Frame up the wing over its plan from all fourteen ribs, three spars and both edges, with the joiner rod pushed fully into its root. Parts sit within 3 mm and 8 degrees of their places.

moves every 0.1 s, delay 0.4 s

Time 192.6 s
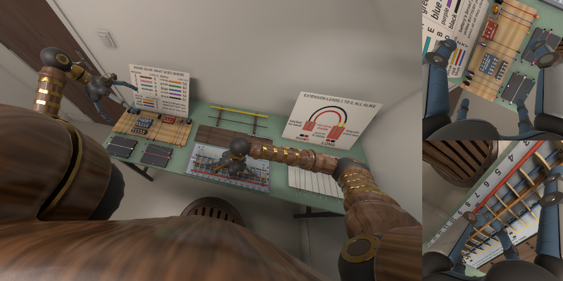C560 R526691311498600501523500597002t500489679i638500664m500510679r359500662e628625286 L378639388532594513578482441196t500610679i610500679m500390679r390500679e349613283

hold
hold
hold
hold
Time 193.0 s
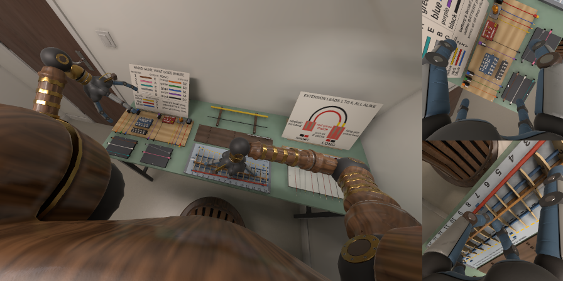C560 R526691311498600501523500597002t500489679i638500664m500510679r359500662e628625286 L378639388532594513578482441196t500610679i610500679m500390679r390500679e349613283

Rt500501500i501500499m501499499
Rt500501500i501500500m500499500
Rt500499500m500501500
Rt500498500i501500499m500502500
Rt500497500i500500501m500503500
Rt500496500i498500502m500503500
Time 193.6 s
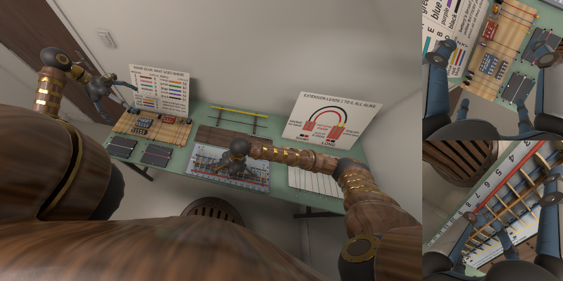C560 R526691311498600501523500597002t500489679i637500665m500511679r359500662e629625286 L378639388532594513578482441196t500610679i610500679m500390679r390500679e349613283

Ri499500501
Rt500496501i501500500
R500498498t500496501
R500495498i501500499
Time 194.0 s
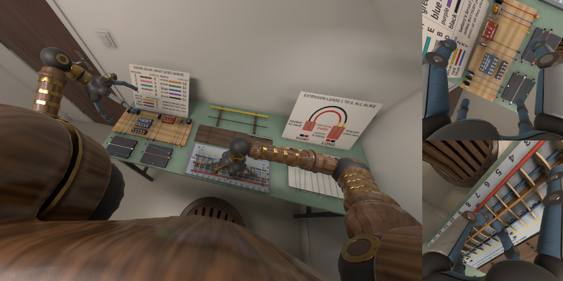C560 R526691311498600501523500597006t500488678i639500664m500513679r359500662e629625286 L378639388532594513578482441196t500610679i610500679m500390679r390500679e349613283

R501490499e500495505
R501485500t500501500i504500497m500501500r498500498e500494507
R501484502i506500495r497500497e499495506
R502488507i505500496r496500496e499495506
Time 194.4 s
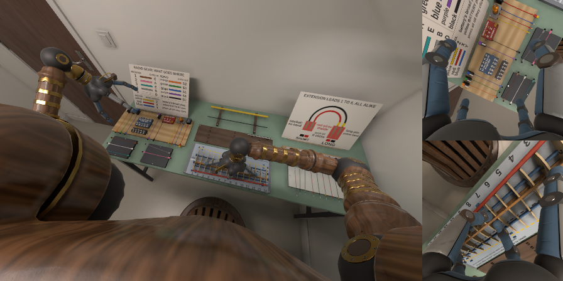C560 R526691311498600501523500597010t500485678i637500665m500514679r359500662e628625286 L378639388532594513579482441196t500610679i610500679m500390679r390500679e349613283

R505493517i505500496e500493507
R507497529i505500496e500492508
R510499542i505500496e498490511
R512500551500501500500i505500496e497487514
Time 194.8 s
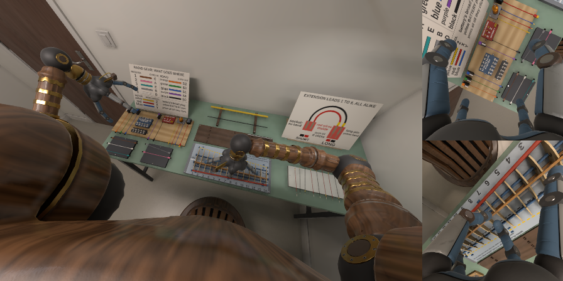C560 R526685312498600501523500597011t500484679i639500664m500515679r360500663e629623288 L378639388532594513579482441196t500610679i610500679m500390679r390500679e349613283

R513499556500501500500
R513499558
R513499558i502500498e491486519
R513499558e489484521
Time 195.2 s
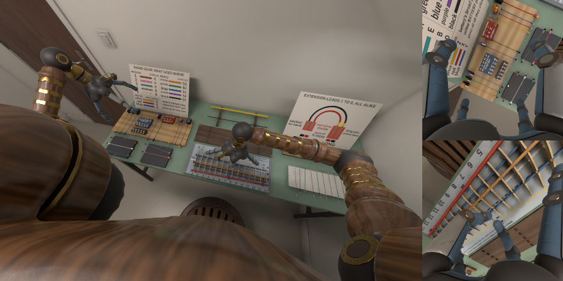C560 R530684327499600500523500597011t500485679i643500660m500515679r360500663e629619291 L378639388532594513579482441196t500610679i610500679m500390679r390500679e349613283

R514499558501500499500e486486521
R514499558e484486522
R513500558e482487522
R513501558502501500500e479487522
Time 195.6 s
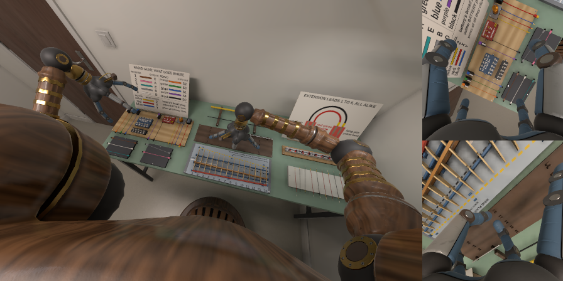C560 R535684353499600499523501597011t500485679i644500659m500515679r360500663e626613298 L378639388532594513579482441196t500610679i610500679m500390679r390500679e349613283

R512503553e477489521
R511504545e478491518
R508504534
R506504521
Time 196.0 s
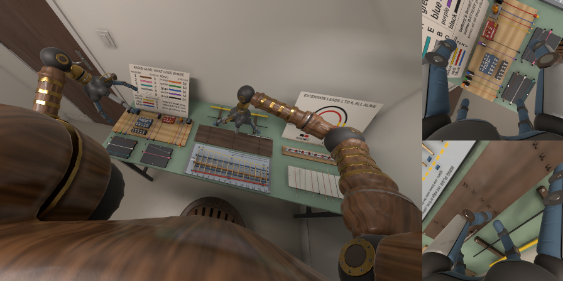C560 R541684379499600498524502597011t500485679i644500659m500515679r360500663e619607308 L378639388532594513579482441196t500610679i610500679m500390679r390500679e349613282

R503502510
hold
R501500499
hold
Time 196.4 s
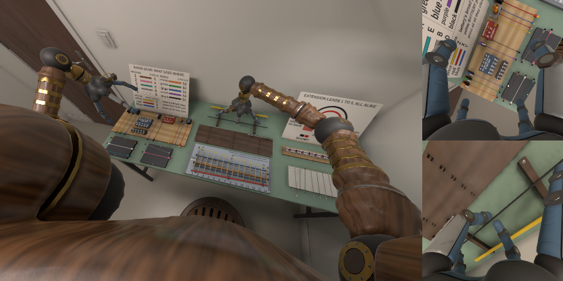C560 R545686397499600499524502597011t500485679i644500659m500515679r360500663e610603315 L378639388532594513579482441196t500610679i610500679m500390679r390500679e349613282

hold
R500506499
R500512499
R500513498
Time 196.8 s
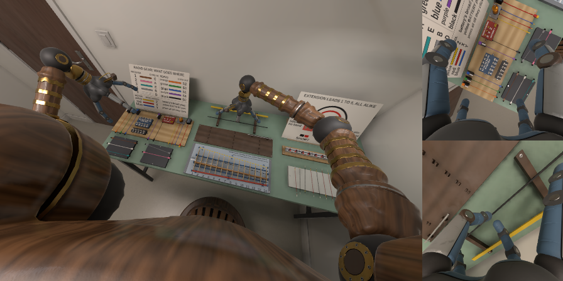C560 R546686399499600500524500597011t500485679i644500659m500515679r360500663e609603316 L378639388532594513579482441196t500610679i610500679m500390679r390500679e349613282

R501510498
R501507499
R501505499
R500503499
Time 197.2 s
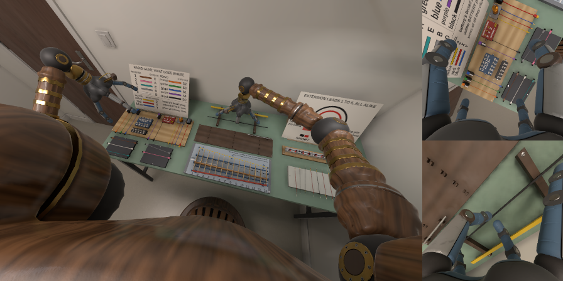C560 R545690399500600500524500597011t500485679i644500659m500515679r360500663e608604316 L378639388532594513578482441196t500610679i610500679m500390679r390500679e349613282

hold
hold
hold
Rt500505500i502500498m500495500r494500495
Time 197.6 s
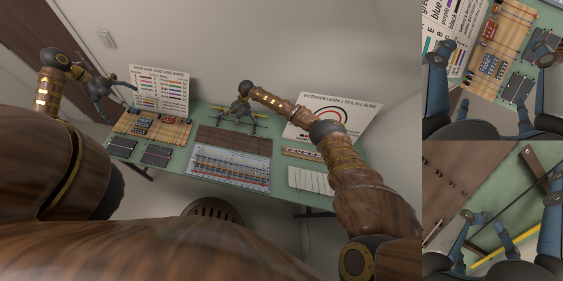C560 R545693399500600500524500597011t500485679i644500659m500515679r360500663e607606316 L378639388532594513579482441196t500610679i610500679m500390679r390500679e349613282

hold
Rt500505500m500494500
Rt500505500m500494499
Rt500505500m500494499
Rt500502498i502500498m500496497r500500499
Rt500501498i500500499m500496497r502500502
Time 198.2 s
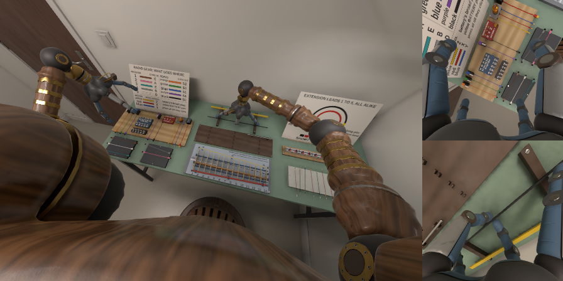C560 R545694399500600500524500597005t500488679i644500660m500513679r357500660e607606316 L378639388532594513579482441196t500610679i610500679m500390679r390500679e349613282

Ri499500501r503500502
R501496498m500497498r501500501
R501490498
R501482499i500500499r499500499e501489505
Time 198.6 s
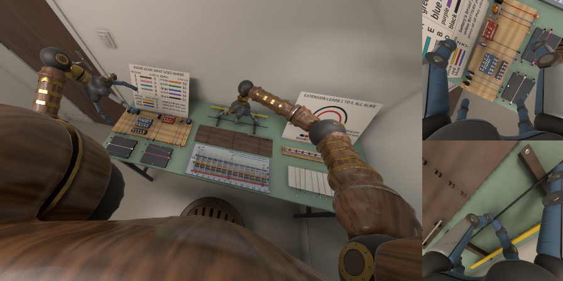C560 R545693399500600500524500597000t500491680i643500660m500510680r355500658e607606316 L378639388532594513578482441196t500610679i610500679m500390679r390500679e349613282

R500474499
R500473496
R499480491500500499500i497500502r501500501
R498488483501500499500r503500502
